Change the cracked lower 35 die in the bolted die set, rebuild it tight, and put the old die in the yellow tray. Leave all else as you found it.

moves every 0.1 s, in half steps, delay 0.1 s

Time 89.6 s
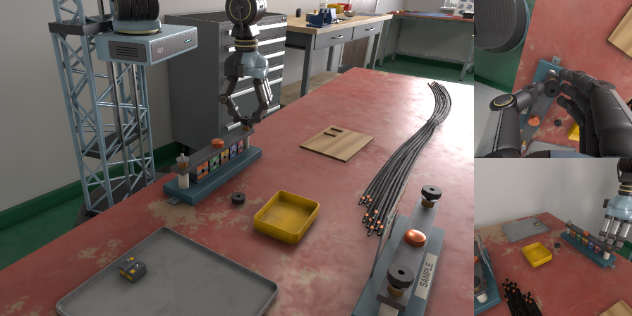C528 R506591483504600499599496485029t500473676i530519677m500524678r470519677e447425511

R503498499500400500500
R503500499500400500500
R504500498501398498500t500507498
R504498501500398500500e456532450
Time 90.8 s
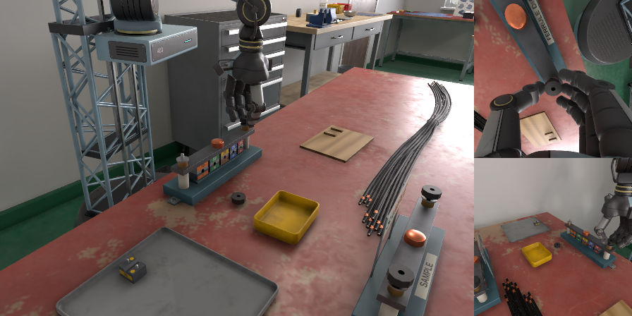C528 R506591483498600503448496585028t500474675i530518677m500525678r470519677e423442483

R501500503500412500500i500501500m500499500r500501500
R501500503500472500500t500498500m500499500
R500502500502548501500t500498500i500502500m500500499r500502500e512488510
R502502501502588501500t500498500i500502500m500501500r500502500
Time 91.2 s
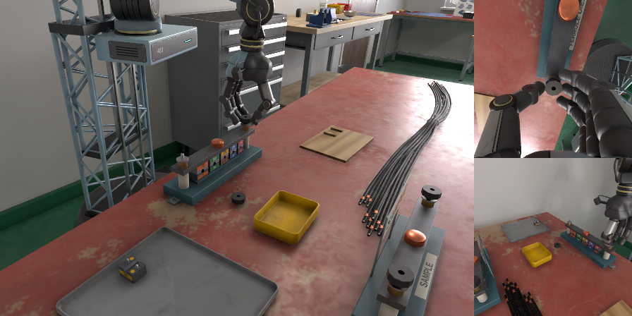C528 R506590483497600502412496548031t500472676i530519677m500526679r470519677e420448478

R499500502500596500500t500496500i500505500m500504499r500505500
R499498502500596500500t500494500i500510501m500507500r500510501e524466533
R500500500500596500500t500496500i500510501m500505500
R500502500500596500500m500502500r500507501
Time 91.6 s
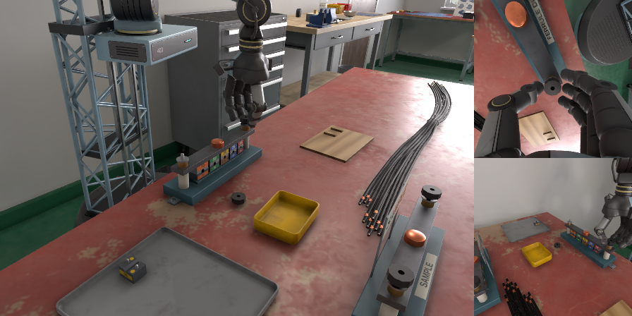C528 R506590483498600504463496593037t500469676i530524677m500529678r470524677e425441484

R500500500500598500500
R500498500500600500500i500502500r500502500e530470539
R500498500500600500500
R499500502500598500500r500501500
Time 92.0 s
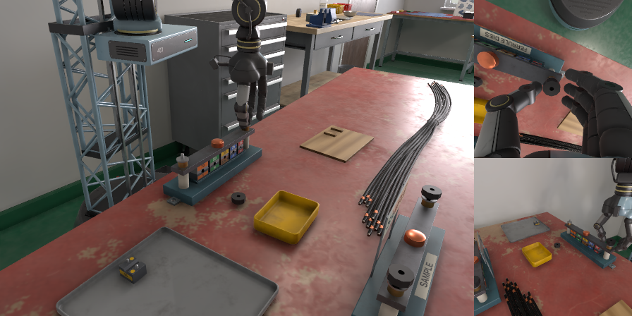C528 R506591483502600504536496593042t500467676i530531678m500532678r470531678e431434493

R499500502500598500500
R498500499500600500500
R498498499500600500500
R500498500500600500500
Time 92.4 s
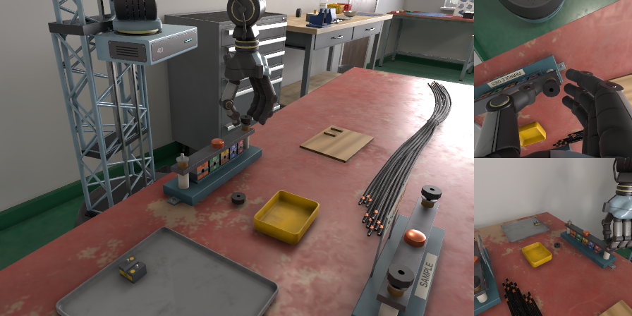C528 R506591483504600502591496542042t500467676i530531678m500532678r470531678e440428503

R500500500500600500500
R500500500500600500500e540488541
R499500502499600502500
R499498502499600502500
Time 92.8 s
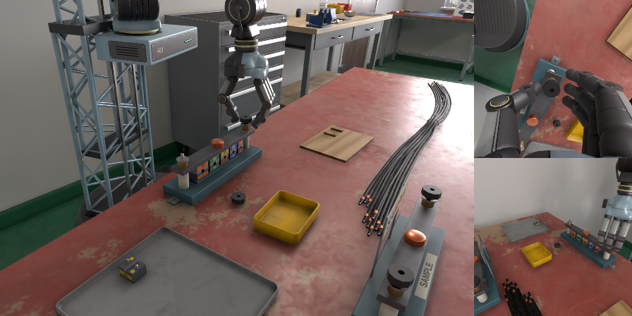C528 R506591483504600499594495468042t500467676i530531678m500532678r470531678e449424512

R502498501500600500500
R500500500500600500500
R498500499499600502500
R499500502497602501500e541500539
